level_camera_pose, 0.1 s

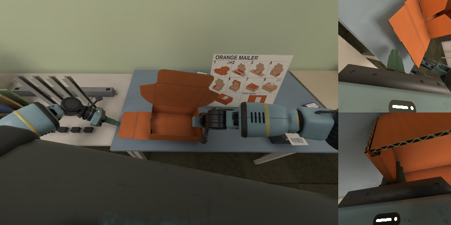R 150 551 309, -15 90 42, -99 -15 -2, 9. L -281 536 302, 71 70 -1, 46 -48 -75, 0. Base. Head 10 55. Camera 1338, 0 82 57, 100 0 0
R537638327485590542401485498009 L430634326571570499546452425000 B500500500 E500500

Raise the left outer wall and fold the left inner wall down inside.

R538638327486589543401485498000 L437634323571571501552448432000
